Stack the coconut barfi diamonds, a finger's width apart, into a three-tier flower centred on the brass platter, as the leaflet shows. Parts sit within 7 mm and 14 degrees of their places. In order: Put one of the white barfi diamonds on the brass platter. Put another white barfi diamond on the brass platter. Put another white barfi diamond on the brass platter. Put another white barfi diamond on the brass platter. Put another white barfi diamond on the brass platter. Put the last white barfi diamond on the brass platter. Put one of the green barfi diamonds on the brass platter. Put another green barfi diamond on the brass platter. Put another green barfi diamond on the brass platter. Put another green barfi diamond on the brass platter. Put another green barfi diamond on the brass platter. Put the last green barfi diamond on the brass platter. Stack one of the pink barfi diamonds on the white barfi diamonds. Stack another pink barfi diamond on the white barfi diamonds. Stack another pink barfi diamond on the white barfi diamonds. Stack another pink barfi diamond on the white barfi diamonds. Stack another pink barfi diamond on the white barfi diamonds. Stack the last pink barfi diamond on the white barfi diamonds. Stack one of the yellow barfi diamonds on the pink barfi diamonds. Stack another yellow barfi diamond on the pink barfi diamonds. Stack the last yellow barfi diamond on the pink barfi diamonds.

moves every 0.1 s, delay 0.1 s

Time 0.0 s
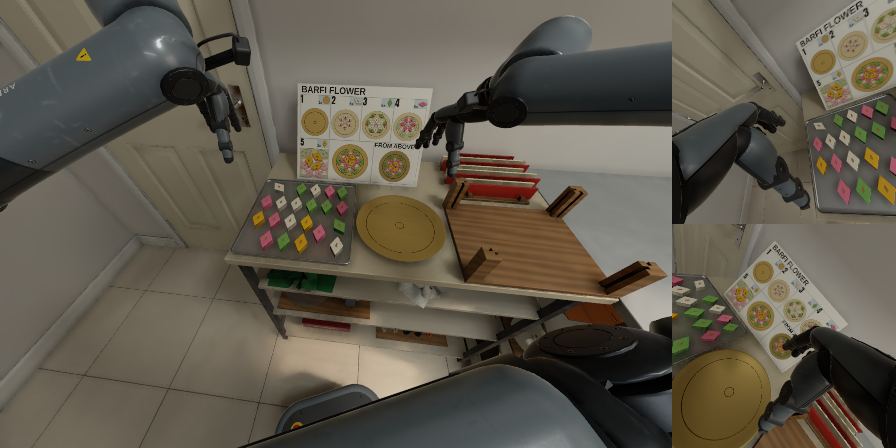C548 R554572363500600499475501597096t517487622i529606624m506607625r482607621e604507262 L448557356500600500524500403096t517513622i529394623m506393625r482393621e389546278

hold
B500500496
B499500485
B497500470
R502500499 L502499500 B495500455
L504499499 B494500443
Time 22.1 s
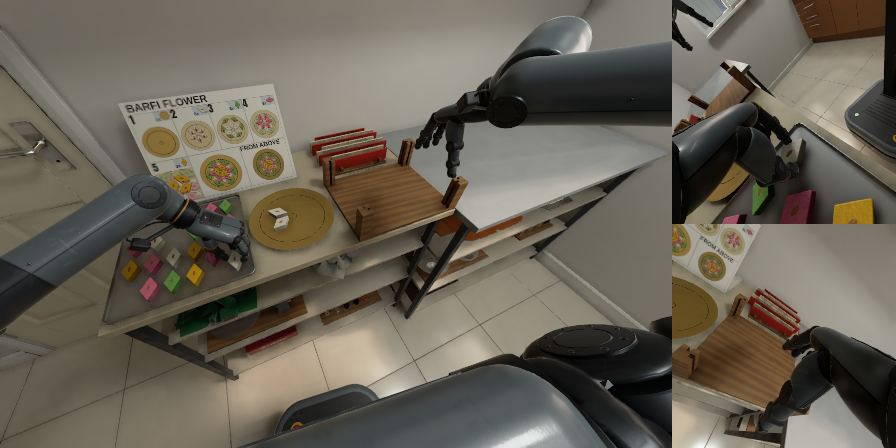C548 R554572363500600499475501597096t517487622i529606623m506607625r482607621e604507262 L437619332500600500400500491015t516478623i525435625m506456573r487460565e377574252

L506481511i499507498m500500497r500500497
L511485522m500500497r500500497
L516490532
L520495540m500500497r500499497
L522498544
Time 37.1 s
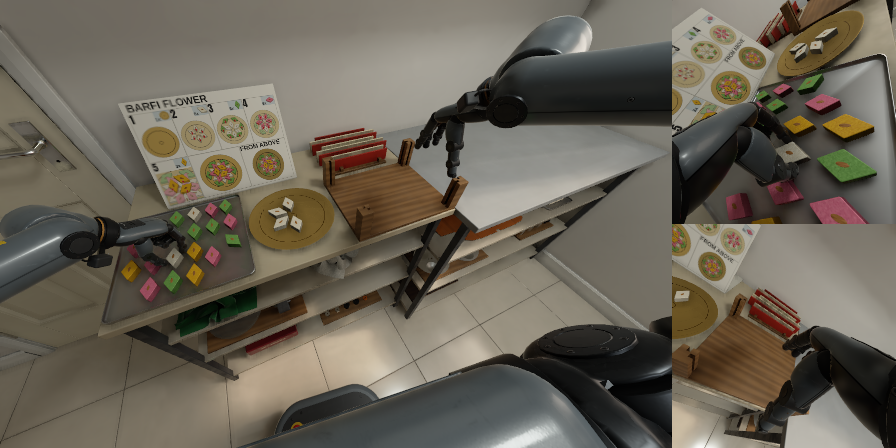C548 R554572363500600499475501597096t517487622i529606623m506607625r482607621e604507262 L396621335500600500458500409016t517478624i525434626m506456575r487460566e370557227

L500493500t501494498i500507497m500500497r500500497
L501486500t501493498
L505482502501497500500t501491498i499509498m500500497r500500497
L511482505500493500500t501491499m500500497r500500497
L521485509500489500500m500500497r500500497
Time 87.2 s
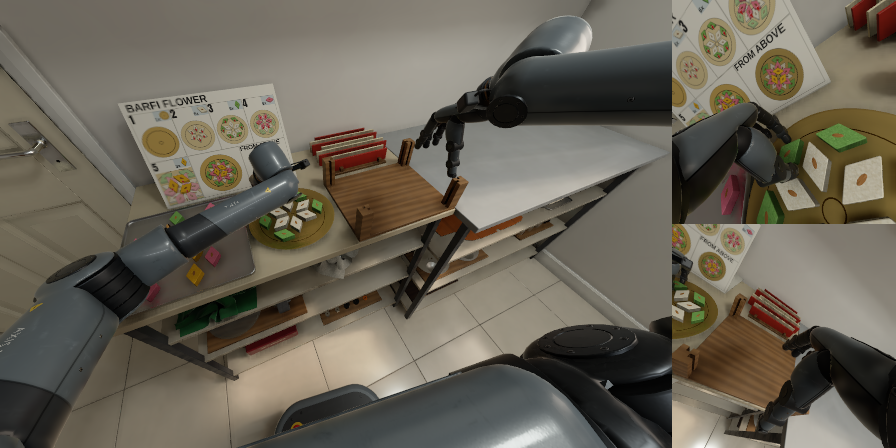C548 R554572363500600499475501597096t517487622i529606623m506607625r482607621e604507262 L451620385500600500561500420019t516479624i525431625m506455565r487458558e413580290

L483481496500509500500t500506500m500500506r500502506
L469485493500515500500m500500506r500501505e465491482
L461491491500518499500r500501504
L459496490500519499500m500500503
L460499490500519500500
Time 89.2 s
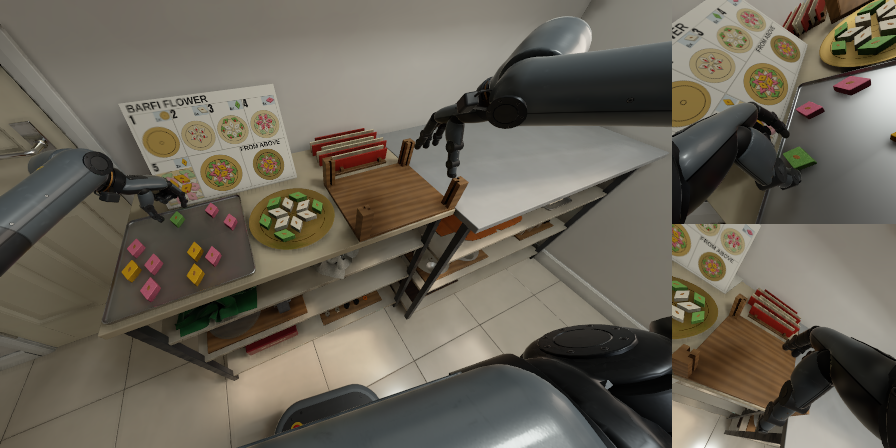C548 R554572363500600499475501597096t517487622i529606623m506607625r482607621e604507262 L382616369500600500457500410032t516487624i527421625m506456575r487460566e379569260

hold
hold
L500503500t501497500i500503500
L500507500t500495500i499505500
L500510500
L500510500t500496500i500505500
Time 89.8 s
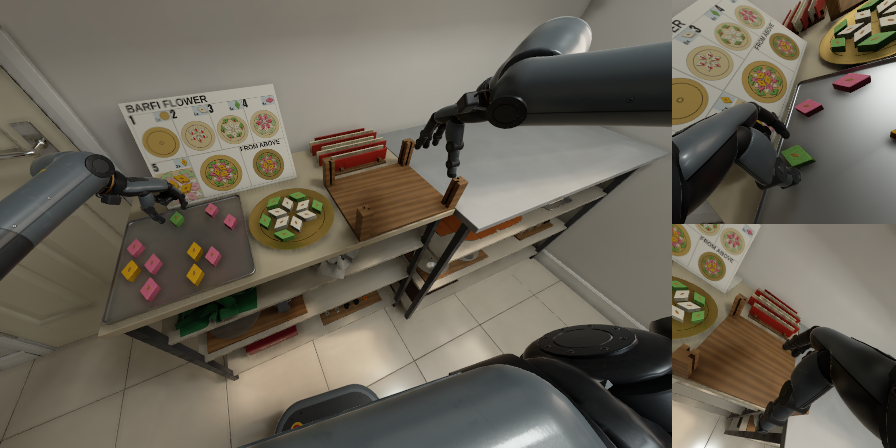C548 R554572363500600499475501597096t517487622i529606623m506607625r482607621e604507262 L381618369500600500457500410029t517485624i526423625m506456575r487460566e379570259

L500508499t500496500i499505500
L500505499t500496500i499505500
L501502500t500496500i499505500
Lt500495500i499505500
L500500500t500495500i499505500
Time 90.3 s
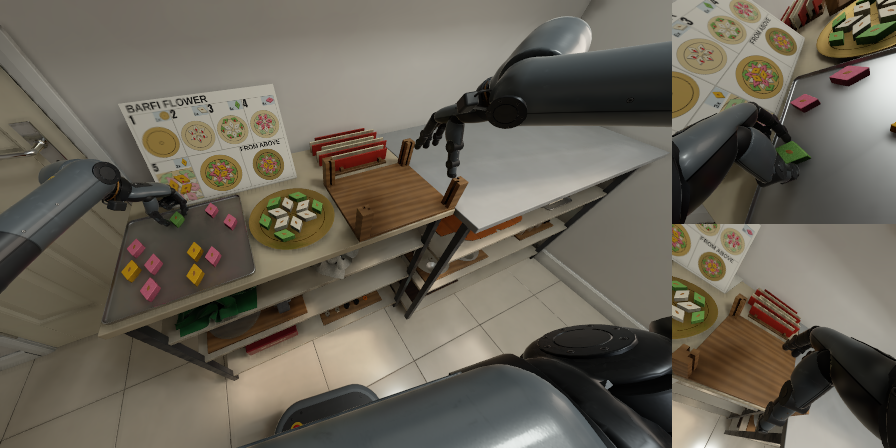C548 R554572363500600499475501597096t517487622i529606623m506607625r482607621e604507262 L381621369500600500457500410019t517479624i526431625m506456575r487460566e379571259

L500499500t500494500i499505500
L500493500t501496499i500504499
L501486500t501493498i499507498m500500497r500500498
L505482500500503500500r500500497
L512481499500506500500t501491499i499509498m500500497
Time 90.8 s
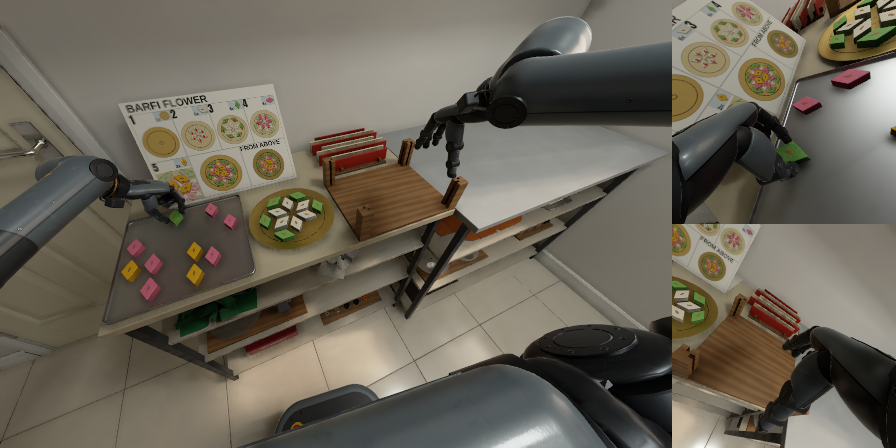C548 R554572363500600499475501597096t517487622i529606623m506607625r482607621e604507262 L382619369500600500457500410015t516477624i525433625m506456575r487460566e379570259

L524485498500509500500t501491499m500500497r500500497
L535490498500512500500e500495502
L544495497500514500500m500500497r500500497
L549498497500514500500
L551501497499513499500t502492498m500500497r500499498
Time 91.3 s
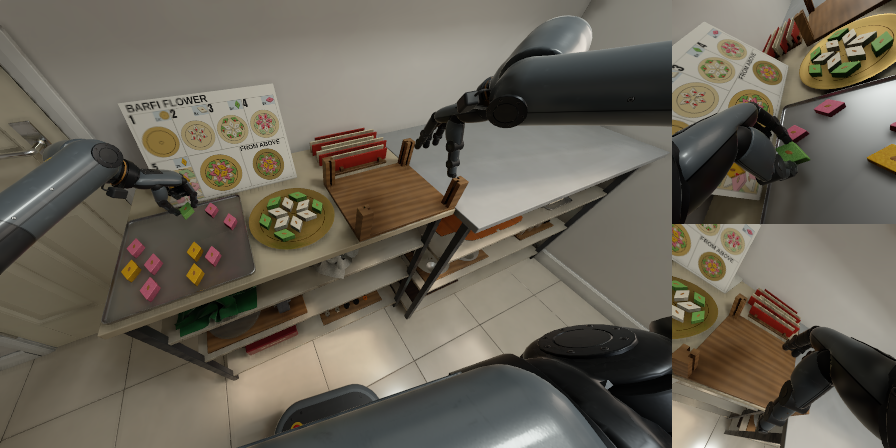C548 R554572363500600499475501597096t517487622i529606623m506607625r482607621e604507262 L397611368499600500440500420014t516476624i525434625m506456569r487460561e379567260

L551500497499513499500
L551500496500513500500
L551500496500513500500m500500498r500499498
L551500497500513499500
L551500497500514499500e512502517
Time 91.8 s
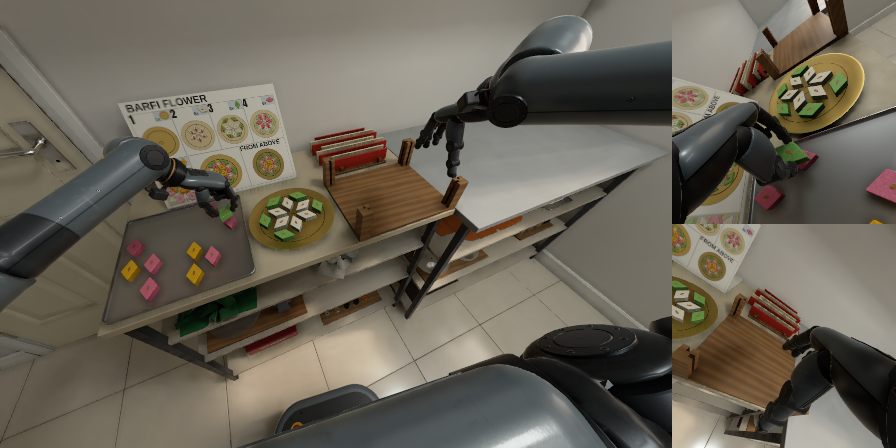C548 R554572363500600499475501597096t517487622i529606623m506607625r482607621e604507262 L425611365499600500422500437014t516476624i525434625m506456566r487459559e383571266

L552500496500514500500
L552499497500513500500
L551500497500513499500
L550500496500513499500
L551500496500514500500
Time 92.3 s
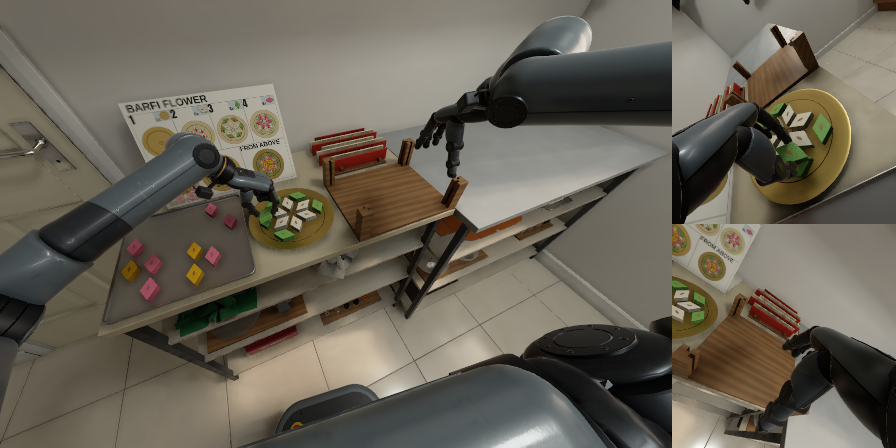C548 R554572363500600499475501597096t517487622i529606623m506607625r482607621e604507262 L454612363500600500409500459014t516476624i525434625m506456565r487458558e391573277

L551500497500514500500
L546502497500513500500e524498520
L539505497500512499500
L527509498500510499500
L516511499500508500500
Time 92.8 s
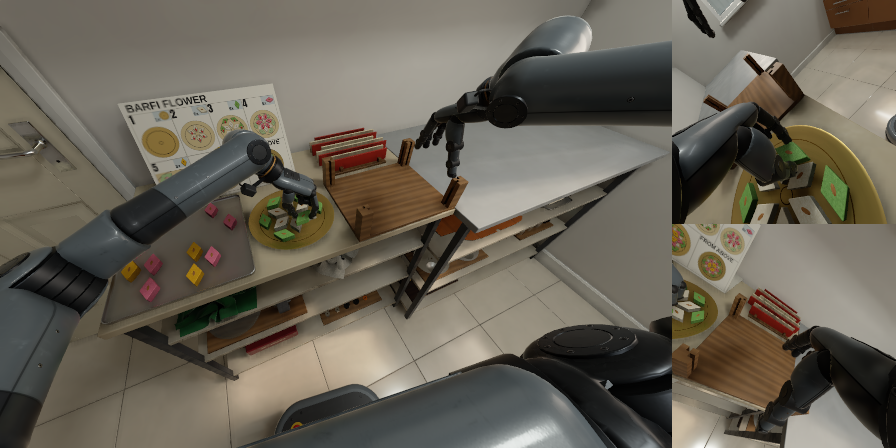C548 R554572363500600499475501597096t517487622i529606623m506607625r482607621e604507262 L480613361500600500401500484014t516476624i525434625m506456565r487458558e404573288

L507508499
L502504500
L500502500
hold
hold
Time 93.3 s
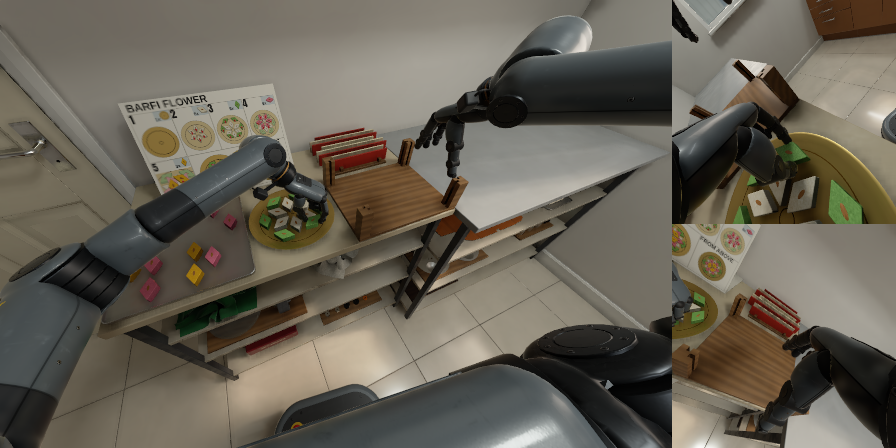C548 R554572363500600499475501597096t517487622i529606623m506607625r482607621e604507262 L484616361500600500400500491014t516476624i525434625m506456565r487458558e409575290

hold
L499501500
L498503500500499500500
L498504500t503492499
L499505500500499500500
L500505500
